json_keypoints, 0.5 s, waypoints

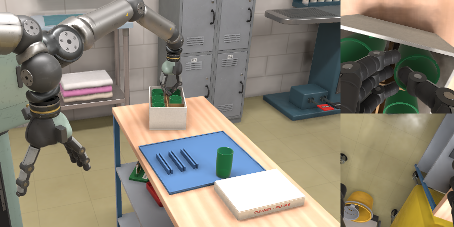R 409 -36 1052, 0 0 -100, 0 100 0, 126, tips 0 -75 145, 23 74 147, 0 74 147, -23 74 147. L -35 868 844, -4 -5 -100, 60 80 -7, 5, tips 0 10 144, 23 -5 144, 0 -12 147, -23 -4 144. Base. Camera 1080 -439 1569, -58 69 -44, 75 66 3
{"right": {"points": [409.5, -35.4, 1172.3, 409.2, -108.7, 1052.4, 409.2, 37.4, 1052.1], "thumb": [0.0, -75.3, 145.1], "index": [23.0, 73.6, 146.7], "middle": [0.0, 73.6, 146.7], "ring": [-23.0, 73.6, 146.7]}, "left": {"points": [-29.7, 873.8, 963.8, -27.2, 877.5, 843.3, -42.0, 857.8, 844.9], "thumb": [0.0, 10.1, 144.1], "index": [23.0, -5.4, 144.5], "middle": [0.0, -12.3, 147.0], "ring": [-23.0, -3.6, 143.7]}, "base": [0.0, 0.0, 0.000]}

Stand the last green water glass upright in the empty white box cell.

{"right": {"points": [409.4, -35.4, 1172.3, 409.2, -108.6, 1052.4, 409.2, 37.5, 1052.3]}, "left": {"points": [-25.5, 870.8, 989.5, -22.4, 875.2, 868.9, -38.2, 854.1, 870.7], "thumb": [0.0, 12.4, 144.9], "index": [23.0, -9.7, 146.0], "middle": [0.0, -12.1, 146.5], "ring": [-23.0, -9.6, 145.9]}, "base": [0.1, 0.1, 0.000]}
